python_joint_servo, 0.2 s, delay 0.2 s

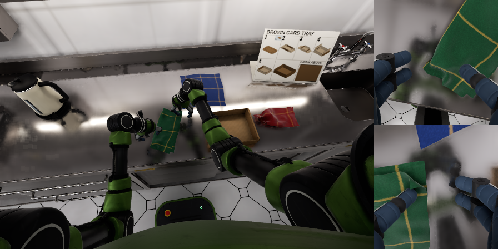R joints -12 25 68 32 -79 112, 617 -66 26, -3 -10 -99, -22 -97 10, 46, tips 0 -32 145, 12 31 146, -12 31 147. L joints -6 -3 113 36 -90 107, 481 120 87, 16 2 -99, 15 -99 0, 57, tips 0 38 146, 12 -37 147, -12 -37 147. Torso joints 760. Base. Camera 99 -9 847, 48 -7 -88, -15 -99 0
right.servo_j([-0.201, 0.434, 1.186, 0.551, -1.380, 1.958])
right.gripper.move(0.046)
right.move_thumb(0.000, -0.032, 0.145)
right.move_index(0.012, 0.031, 0.146)
right.move_middle(-0.012, 0.031, 0.147)
left.servo_j([-0.103, -0.050, 1.974, 0.636, -1.568, 1.876])
left.gripper.move(0.057)
left.move_thumb(0.000, 0.038, 0.146)
left.move_index(0.012, -0.037, 0.147)
left.move_middle(-0.012, -0.037, 0.147)
torso.move(0.760)
base.move(0.000, 0.000, 0.000)

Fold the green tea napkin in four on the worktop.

right.gripper.move(0.045)
right.move_thumb(0.000, -0.032, 0.146)
left.servo_j([-0.160, 0.014, 1.905, 0.491, -1.409, 2.233])
left.gripper.move(0.058)
